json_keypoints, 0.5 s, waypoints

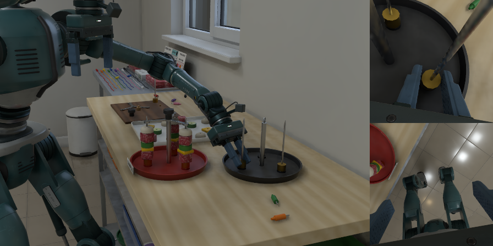R 346 -69 333, 0 0 -100, 0 -100 0, 110. L 627 238 31, 63 -32 -71, -45 -89 0, 27. Base. Camera 967 -852 499, -42 86 -30, 90 44 0
{"right": {"points": [345.8, -69.1, 453.3, 345.8, -4.1, 333.3, 345.7, -134.1, 333.2]}, "left": {"points": [551.4, 275.9, 115.3, 616.6, 216.5, 30.6, 637.9, 258.7, 30.6]}, "base": [0.0, 0.0, 0.000]}

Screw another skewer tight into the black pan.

{"left": {"points": [552.9, 280.8, 115.3, 621.6, 229.7, 30.6, 631.7, 247.3, 30.5]}}
